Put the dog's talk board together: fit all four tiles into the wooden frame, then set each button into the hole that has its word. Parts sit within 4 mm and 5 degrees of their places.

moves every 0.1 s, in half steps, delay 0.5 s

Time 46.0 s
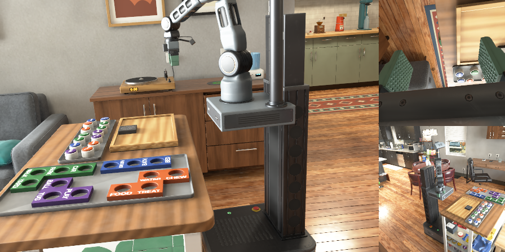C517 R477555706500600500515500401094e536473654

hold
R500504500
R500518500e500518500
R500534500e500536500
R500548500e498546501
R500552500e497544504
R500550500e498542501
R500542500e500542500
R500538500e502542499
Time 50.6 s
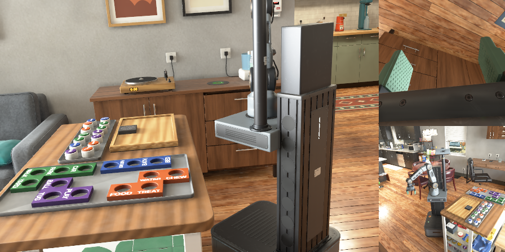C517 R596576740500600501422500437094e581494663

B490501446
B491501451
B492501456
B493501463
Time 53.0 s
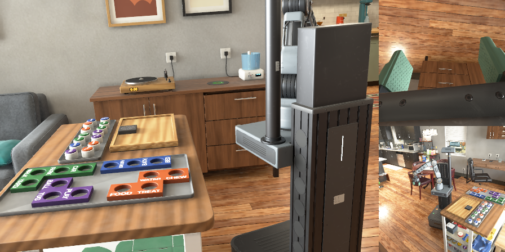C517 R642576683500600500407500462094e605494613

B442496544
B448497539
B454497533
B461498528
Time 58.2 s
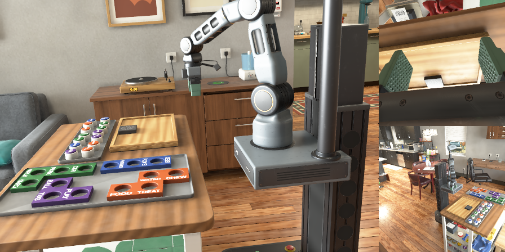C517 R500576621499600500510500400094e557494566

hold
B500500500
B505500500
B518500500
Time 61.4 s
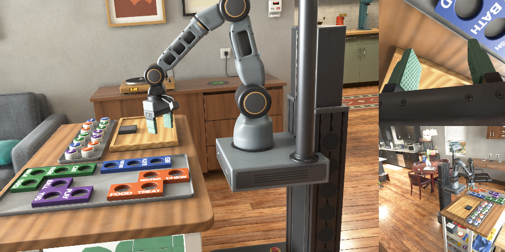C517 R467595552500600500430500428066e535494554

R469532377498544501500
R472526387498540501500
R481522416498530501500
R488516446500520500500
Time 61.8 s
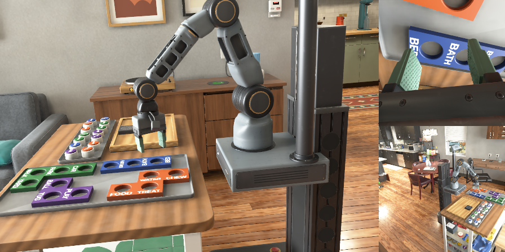C517 R461602526500600500411500455066e523498545

R493508475500510500500
hold
hold
hold
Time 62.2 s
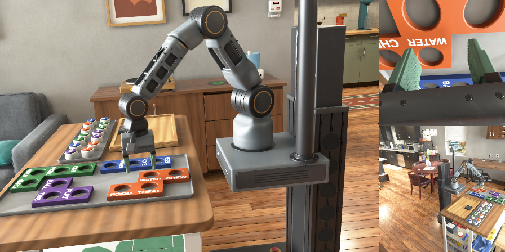C517 R455609500500600500401500486066e513505533

hold
R496516502498500501500
R492532502
R492538502
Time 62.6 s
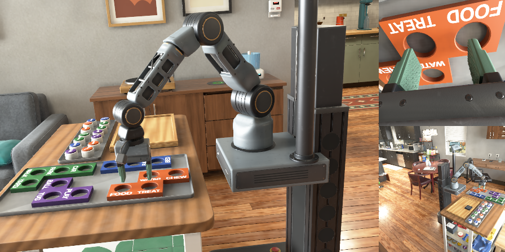C517 R453611493500600500400500495066e510509528

R496532500501500502500
R500524500
R502518499500500500468
R500510500
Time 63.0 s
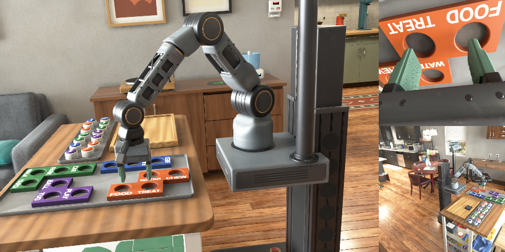C517 R453612493500600499400500495066e510509528

R500506500
hold
hold
hold
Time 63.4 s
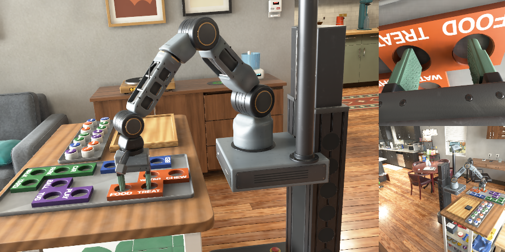C517 R452619493499600499400499495066e506512526

hold
hold
hold
hold
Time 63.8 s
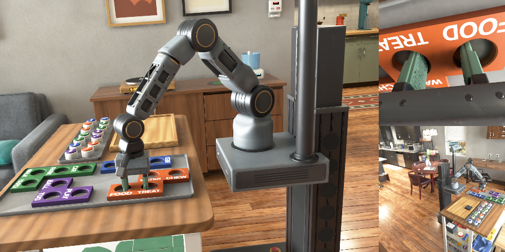C517 R452621493499600499400499495044e506513526

R500484500
R500470500
R501458502
R499456503
R499466518500496500500
R497482537500488500500
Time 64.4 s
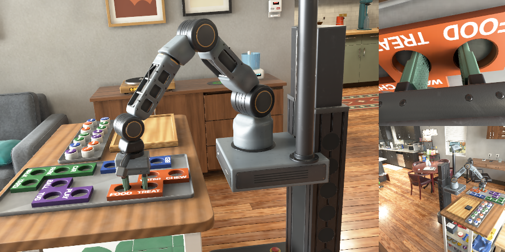C517 R452621493499600499400499495042e506513526

R493488571501478497500
R492488601501472497500
R491492619499466498500
R491498623502464499500
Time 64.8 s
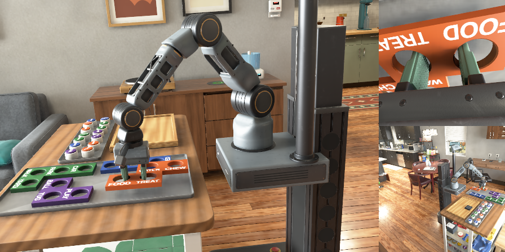C517 R452612494499600499400499495042e509509528

R489500624502464499500
R490500626502462499500
R492500625502462499500
R490498626502462499500
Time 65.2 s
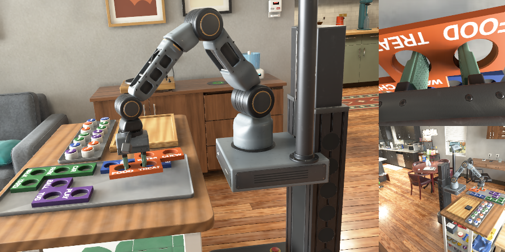C517 R451609511500600499403500478042e511506536

R490498626502464499500
R488498627504464498500
R488498627504462498500
R489500624502462499500
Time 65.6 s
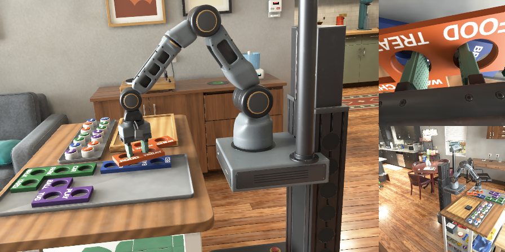C517 R449610538500600499413500451042e511503546

R489500629502462499500
R489498629502464499500
R488498627503464501500
R488498627503462501500
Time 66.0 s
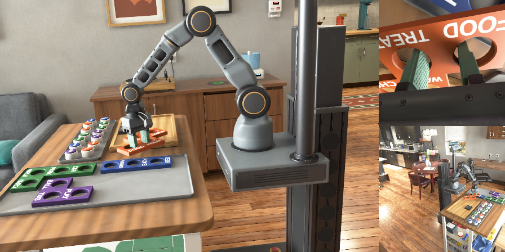C517 R447609565501600500429501429042e510503557

R488498627504462500500
R488500627504464500500
R488500625503464501500
R487500628503462501500
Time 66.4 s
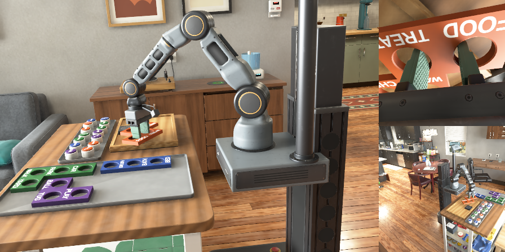C517 R445609592502600501452501412042e508506568

R488502620503464501500
R489504613503468501500
R490504584503476501500
R494504554503484501500
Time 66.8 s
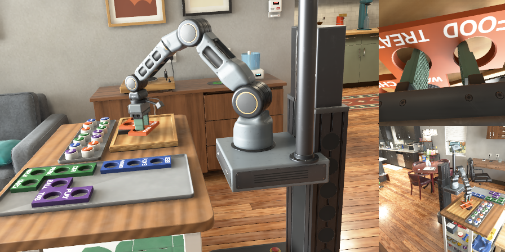C517 R443609619501600502478503402042e504513579

R496502524
hold
hold
hold
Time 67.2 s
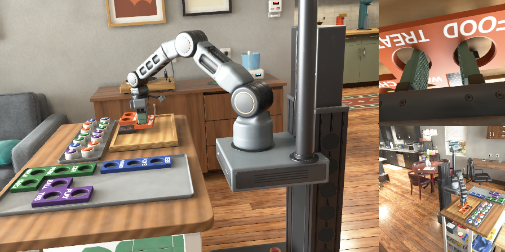C517 R441610644500600503503503400042e501523592

R500502500
R500506500
R502510499503500501500
R502510499
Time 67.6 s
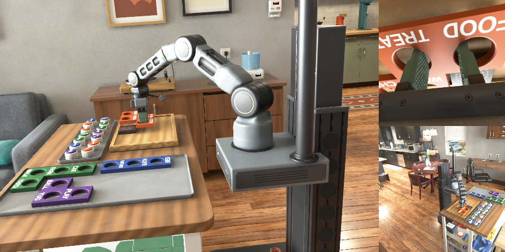C517 R440610649500600504508504400042e500528596

R500508500
R500510500
R500510500
R500510500
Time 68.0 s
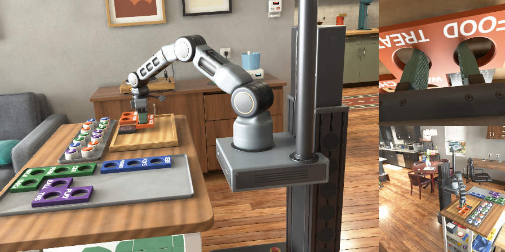C517 R440611649500600504508504400042e500528596

R500508500
R499504498
R497502495
R495500494
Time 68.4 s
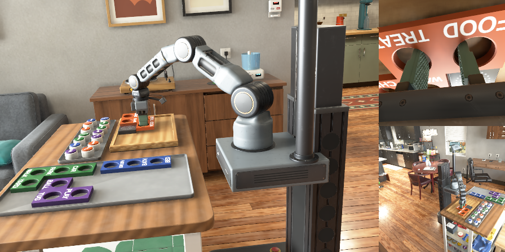C517 R441614649499600505508505400042e500528596

R496500495
hold
R496502497
R497506499498500501500
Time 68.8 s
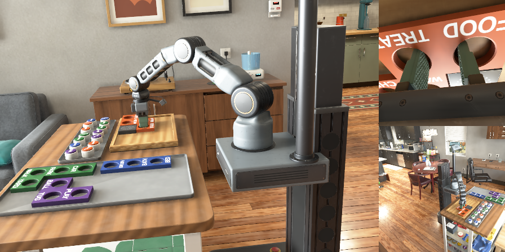C517 R440615649499600505508505400042e499529596

R498510501494500501500
R498510501
R498504501497500499500
hold
hold
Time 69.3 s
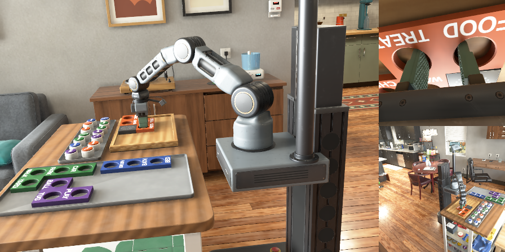C517 R440615648500600505508505400042e499529596

hold
R499504498500500500521
hold
hold
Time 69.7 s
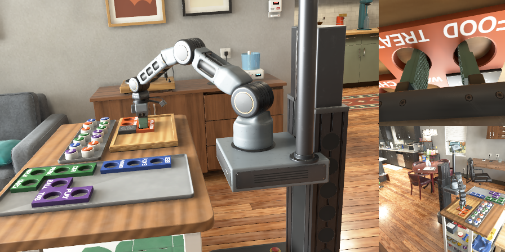C517 R440617648499600501508501400042e499531597

hold
hold
R500502500
hold
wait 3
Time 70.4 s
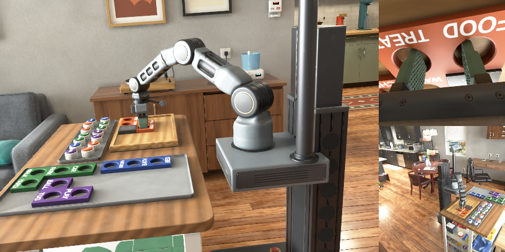C517 R440617648500600501508501400056e499531597

R500478500
R498460496
R494464483500494500500
R485480463500484500503
R470484430500472500500
R458482400500460500500
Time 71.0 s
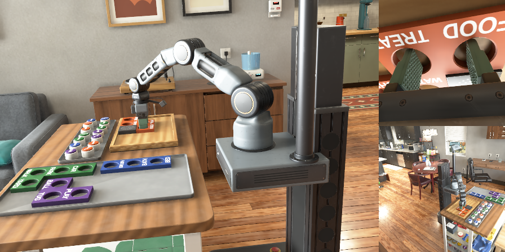C517 R440617648500600501508502400063e499531597

R451488381500452500500
R449496376500450500500
R445500373498450501500
R447500377497452499500
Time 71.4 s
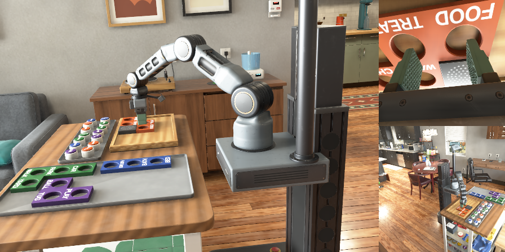C517 R439611645499600502514502401063e499527594

R449500376499450498500
R449500376500450500500
R448500374498450501500
R447500377498450501500
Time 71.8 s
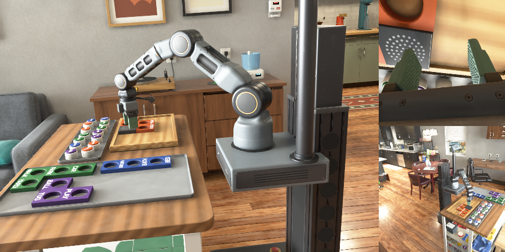C517 R428608620499600502546502411066e496522583

R446500375498450501500
R447500377500450500500
R447500377500450500500
R447502377500450500500
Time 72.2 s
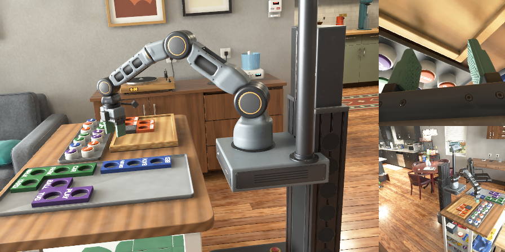C517 R417608593499600501575501434066e491522571

R453510385497454499500
R457516399497460499500
R470514430498472501500
R484510461501486502500
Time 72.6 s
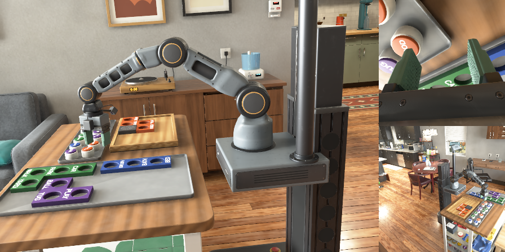C517 R405608566499600501594501467066e485528559

R493504485500494500500
hold
hold
hold
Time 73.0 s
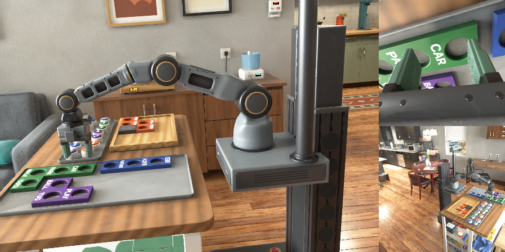C517 R395610541500600500600500501066e478542548

hold
hold
hold
R499500503
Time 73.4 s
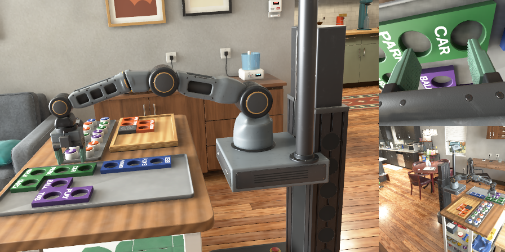C517 R392611536500600500600500508066e476548545

hold
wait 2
R500514500
R498530501501502502500
R498536501
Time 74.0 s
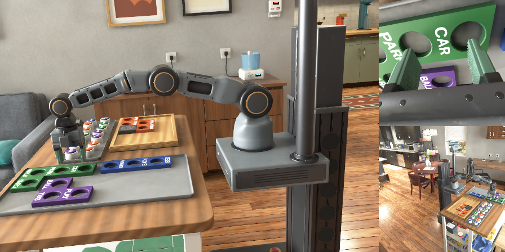C517 R392611536500600500600500508066e476548545

R500534500
R500526500
R500518500500500500468
R500510500
